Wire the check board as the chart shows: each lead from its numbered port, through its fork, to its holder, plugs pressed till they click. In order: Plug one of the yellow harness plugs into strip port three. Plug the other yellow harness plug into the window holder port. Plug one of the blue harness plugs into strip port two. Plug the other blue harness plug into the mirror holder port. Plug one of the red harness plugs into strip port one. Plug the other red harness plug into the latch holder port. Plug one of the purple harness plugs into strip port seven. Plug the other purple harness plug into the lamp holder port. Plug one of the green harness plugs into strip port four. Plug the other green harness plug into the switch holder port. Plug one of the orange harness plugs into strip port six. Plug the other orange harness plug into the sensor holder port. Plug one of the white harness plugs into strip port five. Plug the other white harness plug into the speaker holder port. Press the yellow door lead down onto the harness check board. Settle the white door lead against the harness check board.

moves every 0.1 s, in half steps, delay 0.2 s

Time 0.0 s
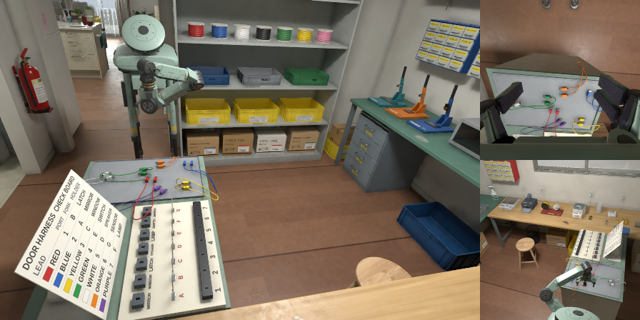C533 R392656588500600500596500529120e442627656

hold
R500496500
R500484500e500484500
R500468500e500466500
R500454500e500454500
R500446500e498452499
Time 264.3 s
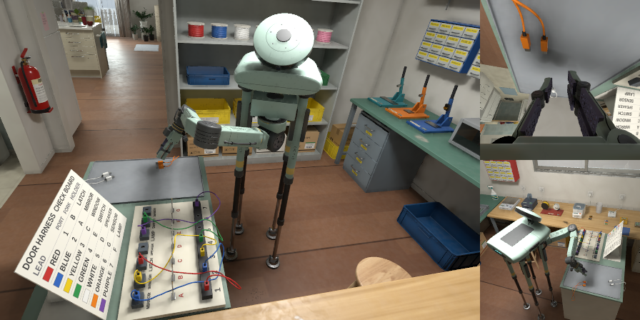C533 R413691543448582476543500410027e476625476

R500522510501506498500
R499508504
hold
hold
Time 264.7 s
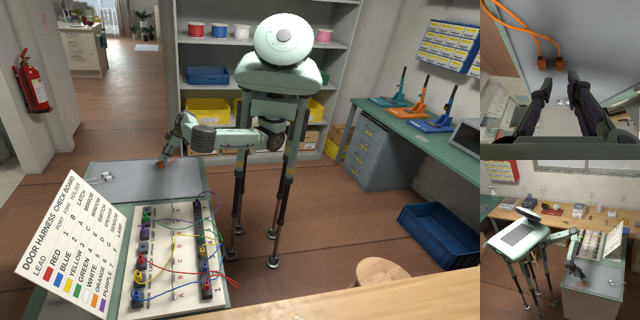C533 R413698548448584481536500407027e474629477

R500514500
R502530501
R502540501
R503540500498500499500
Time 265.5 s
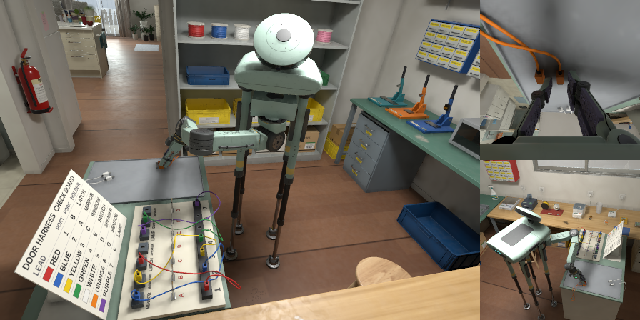C533 R413708549449584480536500407027e472634478

hold
R500500500500500500473
hold
hold
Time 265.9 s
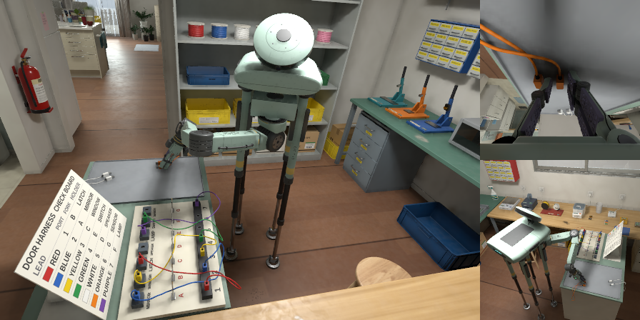C533 R413709549449584480536500407027e472635478

hold
hold
hold
hold
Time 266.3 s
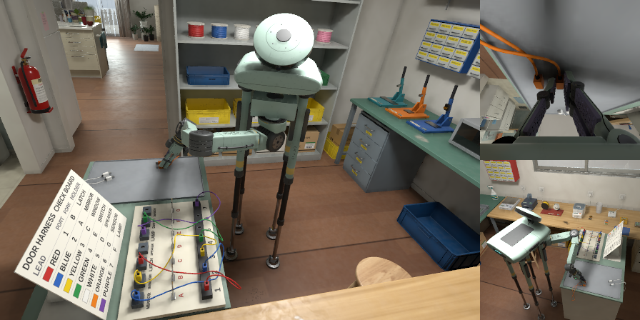C533 R413709549449584480536500407014e472635478

hold
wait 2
R500484497
R502464491502498497500
R506434482509488489500
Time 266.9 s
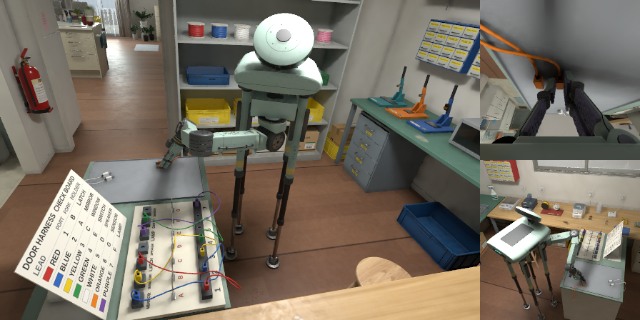C533 R413709549449584480536500407013e473634478

R510412475518478481500
R512394469527470473500e533474468
R513384464535464466500e535482466
R513380464539462467500e532486469
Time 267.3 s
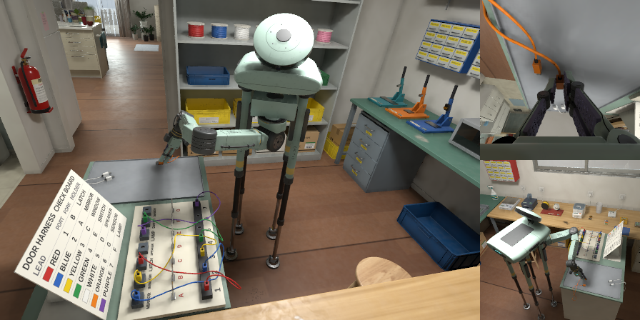C533 R415694545459590483545504411013e478628472

R513376464542460469500
R512374469545460475500
R510378477546460480500
R510376485548458487500
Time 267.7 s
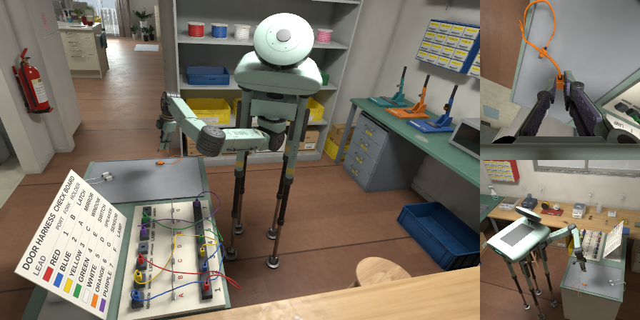C533 R418669537482598503570515430013e485625466

R507372491549456493500
R504372498549454503500
R502376507547454509500
R500376513543452516500
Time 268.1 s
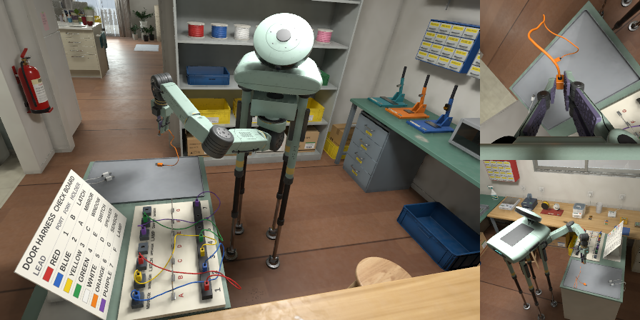C533 R420642535484593532588528462013e493622460

R500374516539452521500
R499370517534452527500e548468484
R499372517530454529500e546462490
R499372517529456528500e534458502
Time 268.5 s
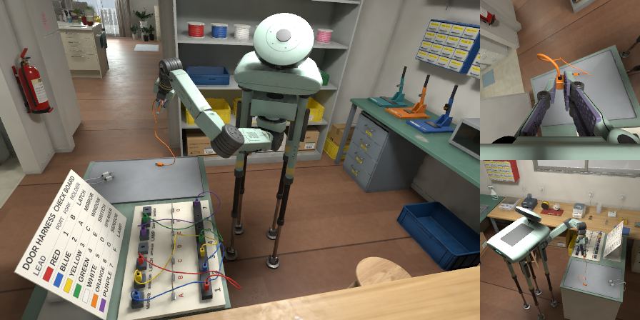C533 R420616537459577548589545504013e502616456

R500370516526458525500e511464512
R500384513521466519500e484476523
R497400510516472512500e470482528
R497420508515478507500e469484529
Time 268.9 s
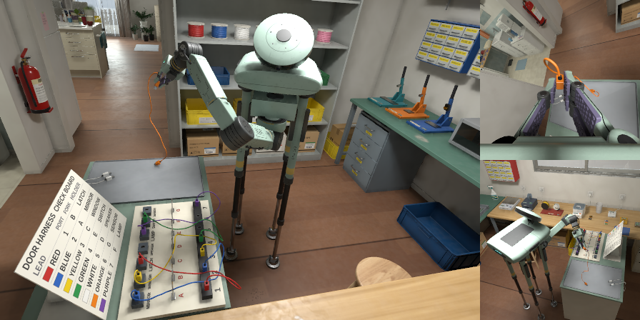C533 R420589541432558544573556540013e505609459

R498434506513484503500e469486529
R499440504513488500500e471488530
R498442503512488497500e468486534
R498448503512490497500e468488534
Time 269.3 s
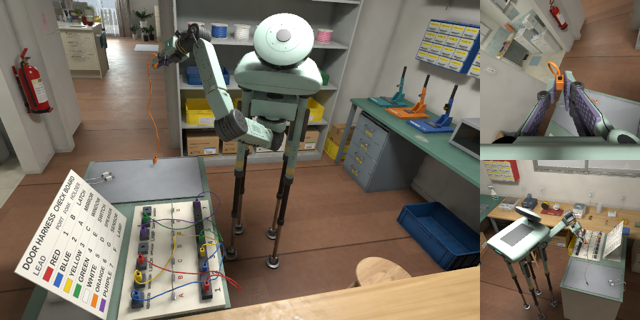C533 R420572542424551539564553555013e498606465

R500458503512492497500e469494529
R500478500e481498518
R500492500
hold
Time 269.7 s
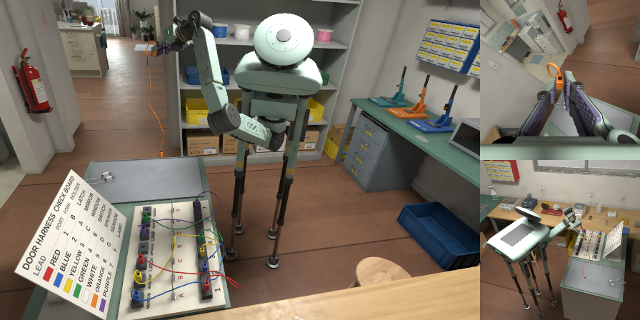C533 R420562543423550539562546564013e493604471

hold
hold
hold
hold
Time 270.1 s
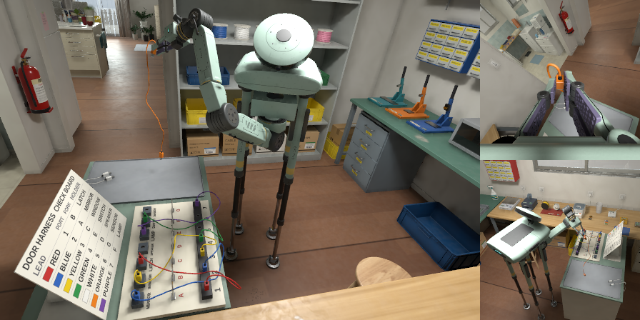C533 R420562543422550539561547564013e493604471

hold
hold
hold
hold
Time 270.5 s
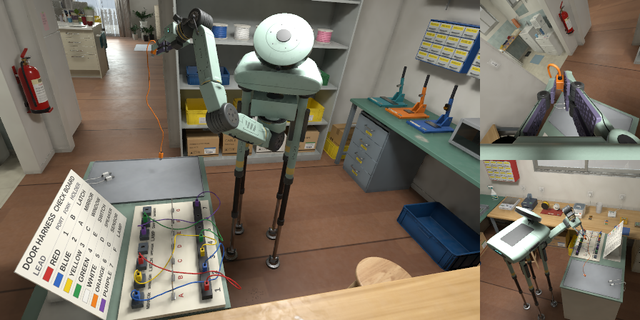C533 R420562543422550539561547564013e493604471

hold
hold
hold
hold
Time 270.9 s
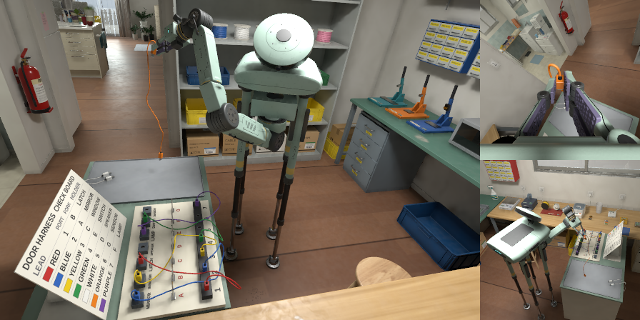C533 R420562543422550539561547564013e493604471

hold
hold
hold
hold
hold
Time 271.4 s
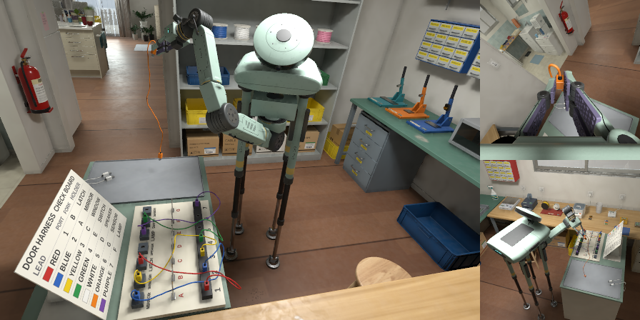C533 R420562543422550539561547564013e493604471

hold
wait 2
R503516502501498498500
R508536506504496498500
R514560508505496497500
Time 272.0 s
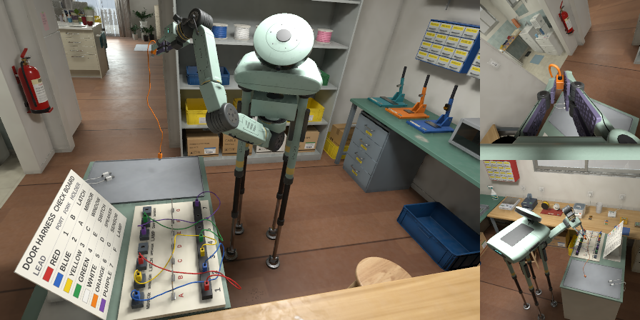C533 R420563543422550538561546564013e493605470

R518578509506498492500e499548469
R519590505506498489500e498556468
R518592496504500488500e502554468
R519592489502502484500e506554469
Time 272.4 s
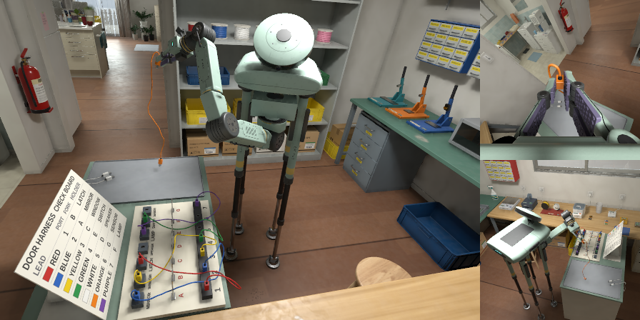C533 R423578544423551539561541568013e493614464

R521590483501502483500e507554472
R520588478498504480500e507552475
R518590474496506479500e511550476
R519602464494508475500e514556476
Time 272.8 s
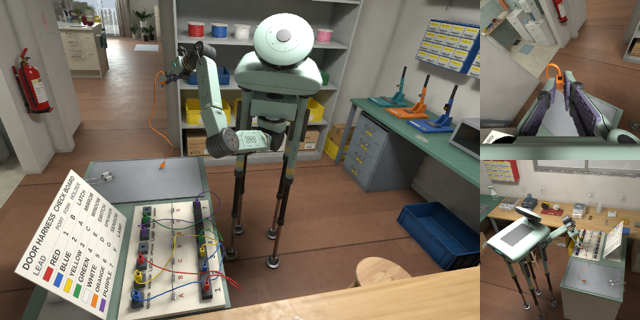C533 R428597541430559540566533567013e495625458

R520606455491512473500e517560475
R523612449488516467500e519560476
R523614445485516468500e516556482
R522614441482518468500e530542478
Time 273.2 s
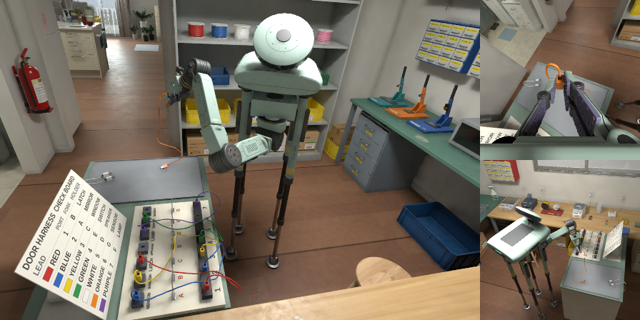C533 R432620532446574541577523559013e498639452

R524610437481518469500e543522475
R526610431482518471500e552516473
R532604428484518475500e561510472
R535598420488520480500e576508468
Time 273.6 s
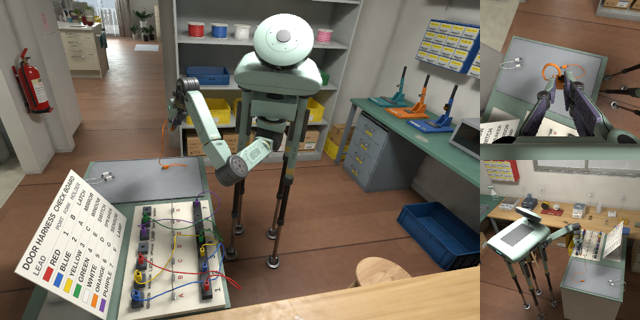C533 R437644519469588536588512546013e507646447

R540588414492518484500e579516471
R546580406496516486500e588516473
R549570403499514492500e591524478
R554558397504512495500e598526483
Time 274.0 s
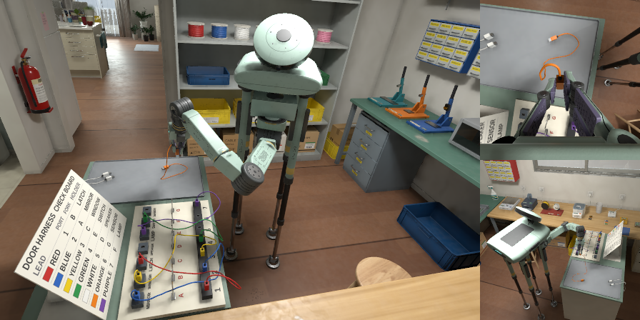C533 R445663501485593534594503534013e523650441

R556548397510510500500e603524489
R559540394513508503500e603528495
R562536393515506504500e596520502
R560534392518506504500e585516506
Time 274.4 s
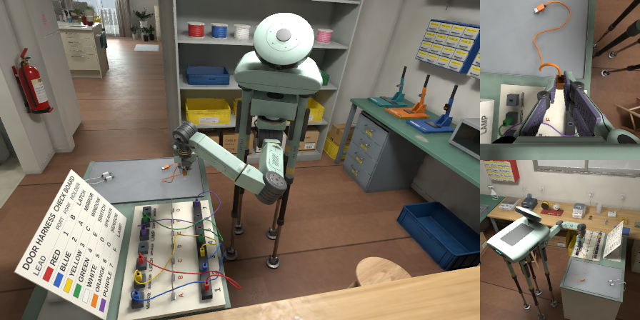C533 R457674479488590541596501526013e545656438

R559538396518506504500e579506509
R552552409515504504500e558516510
R539558429510504503500e539510508
R525556456e526502505
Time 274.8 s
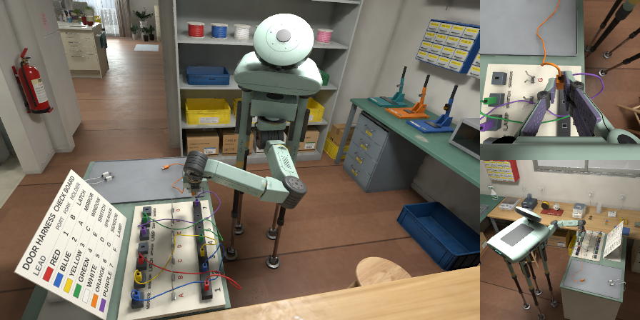C533 R469683457487584553597501523013e562659440

R514544476503500500500e518498504
R506524489500500500500e504500501
hold
hold
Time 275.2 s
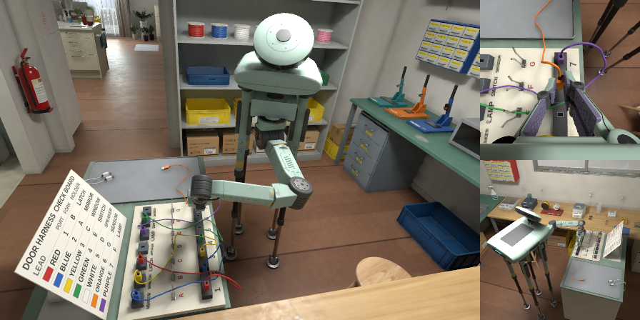C533 R473692451487582556598500522013e566660441

hold
hold
hold
R500504500509500502500
R501508498518500504500
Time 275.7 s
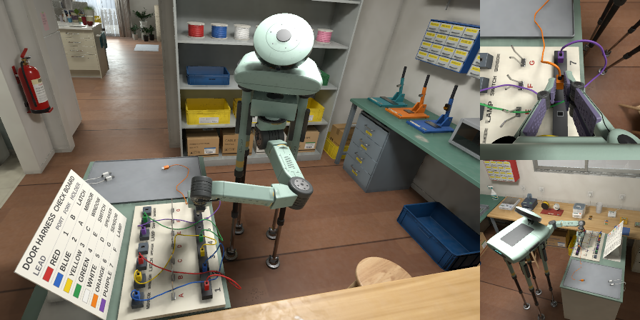C533 R472692451487582556598501521013e565660441

R501514496531500506500
R502518494539498508500
R501518496537498509500
R502514497531500506500
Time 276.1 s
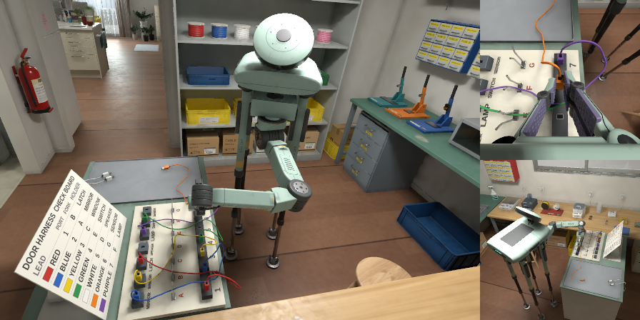C533 R473694450485572568598500522013e564668442

R501514498518500504500
R501518498
R500518500502500501500
R500516500
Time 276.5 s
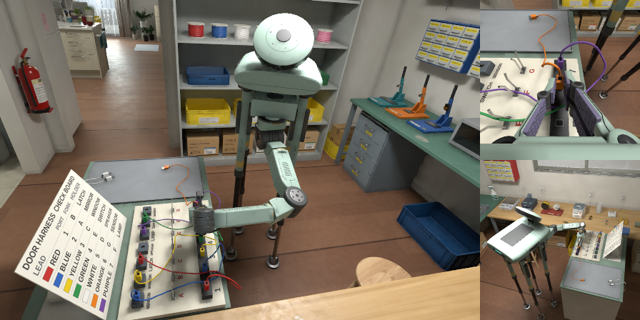C533 R473698450482557580597500522013e563674443

R499514502
R499508502498500499500
hold
hold
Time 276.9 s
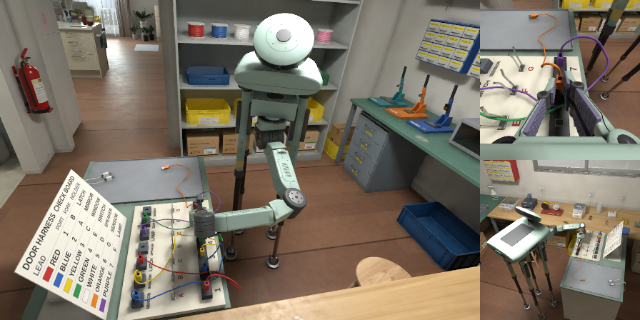C533 R473700449481556581597500522013e563675443

hold
R499512502
R499518502
R499522502
R499526502
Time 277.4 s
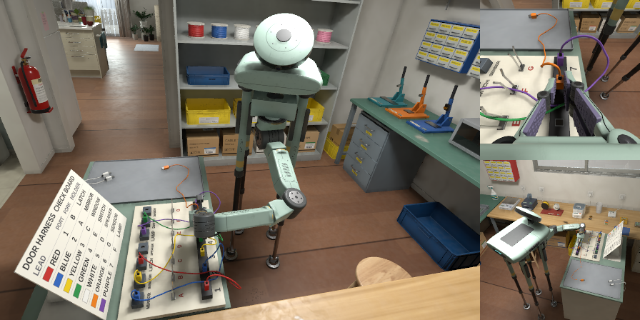C533 R473700449481556581597501522013e563676443

hold
R498520503
hold
hold
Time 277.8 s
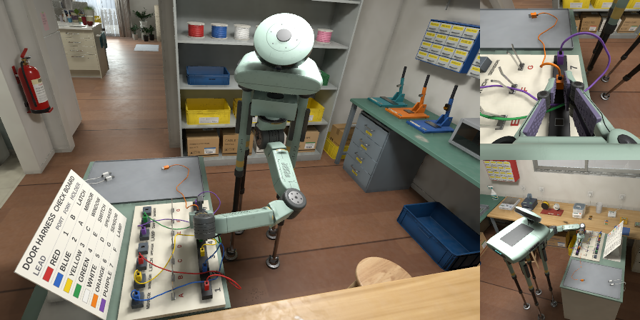C533 R473701449481556581597501522013e563676444

R499510502
R499502502497500498514
R499500502
hold
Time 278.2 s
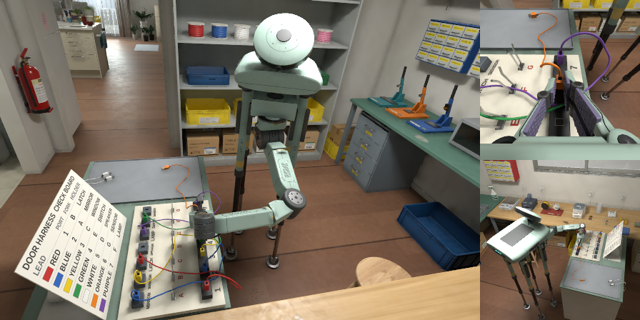C533 R473701449481556580597500522015e563676444

hold
hold
hold
hold
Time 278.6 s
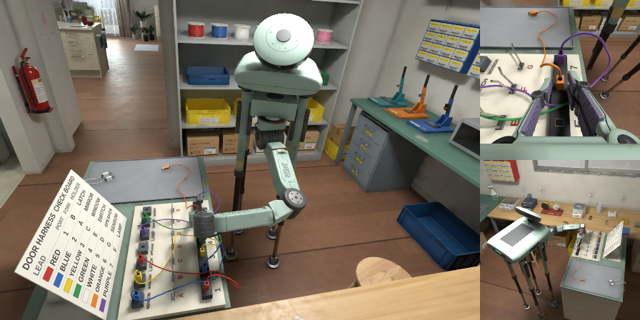C533 R473701450482557580597500522027e563676444

hold
R502486491
R505466484
R505436484e504440485
R499412494500496500504e508424483
R484404523498482496500e523438493
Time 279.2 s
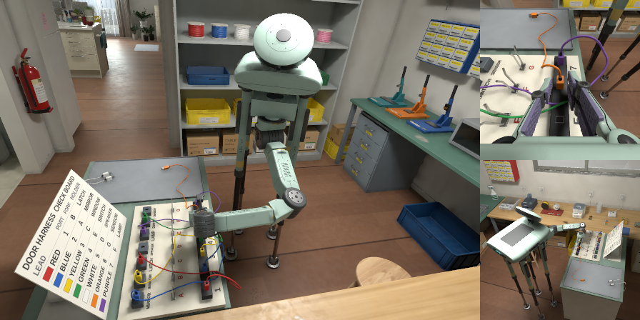C533 R473696447481557580597500522027e563670442

R468412556497464490504e543456504
R455444586497448488500e555470511
R444476603497442488500e562478516
R440500611500440487500e546472513
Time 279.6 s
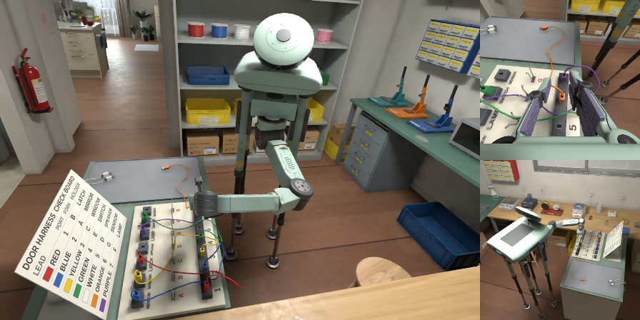C533 R469678455471560575592496539033e571659442

R438510614501438486500e534454509
R439516612503440487500e513430503
R440516608503442490500
R450514596505450491500
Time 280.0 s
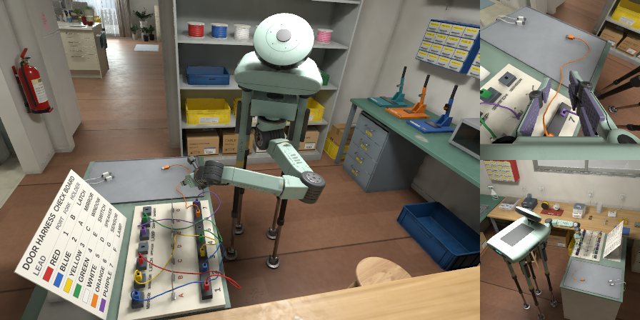C533 R456678478449565556566488574033e577648443

R456510585505456491500
R460510576505460494500
R466508565505466494500
R474506559507472495500e421380542
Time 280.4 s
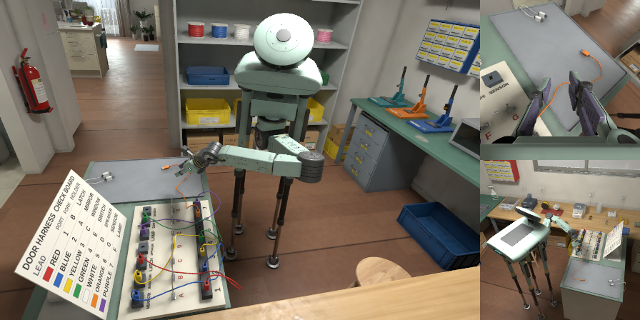C533 R446681497438569537535482592033e566619445

R475506554505474497500e428450517
R475508554504474495500e431518484
R463510565505466494500e398586455
R453510585508456493500e345620457
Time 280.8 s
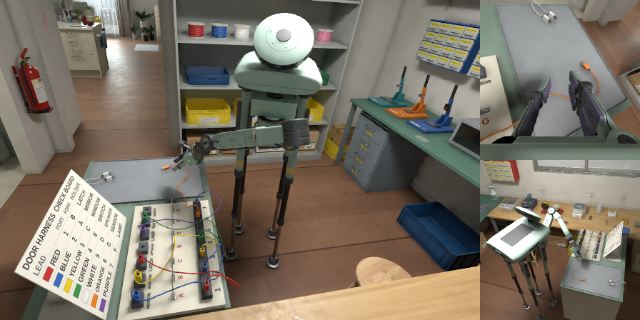C533 R440682509434570526515478596033e550606449

R443514601511448493500e298594498
R442522609512442494500e277548550
R448534601511446496500e297524582
R456550590511454496500e330532590
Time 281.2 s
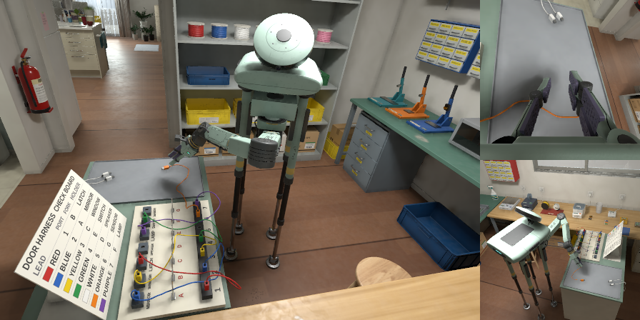C533 R430685528432573509483472594033e512624448

R468556566508466496500e378536577
R481550541504480498500
R492534519503490500500
R498514506
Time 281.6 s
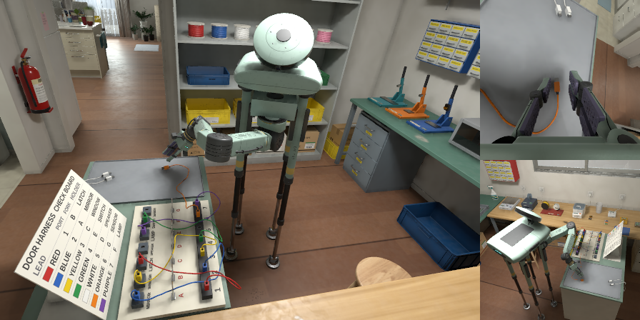C533 R422695544433574494455467583033e485631464

hold
hold
R500506500495496506500
R502514501489494514500
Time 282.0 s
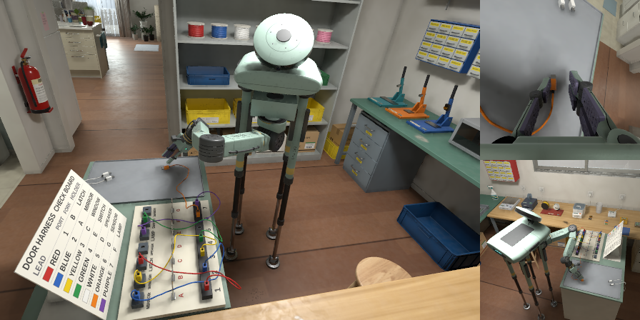C533 R421698546434574493453466581033e484632465

R503524502485492519500
R503530502485490519500
R502534501490494513500
R502534501
